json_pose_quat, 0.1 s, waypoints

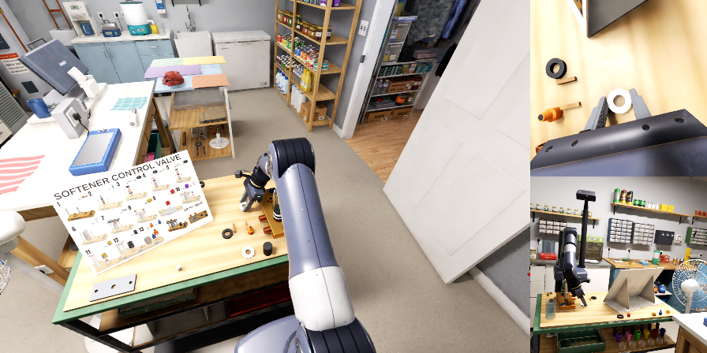R 637 63 29, -3 47 -88, 100 6 -1, 40. Base. Camera 22 132 759, 71 -19 -68, -25 -97 0
{"arm": {"position": [0.637, 0.063, 0.029], "rotation": [0.178, -0.665, -0.706, -0.164], "gripper": 0.040}, "base": [0.000, 0.000, 0.000]}

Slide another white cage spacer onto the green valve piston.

{"arm": {"position": [0.625, 0.055, 0.059], "rotation": [0.180, -0.665, -0.705, -0.165], "gripper": 0.030}}
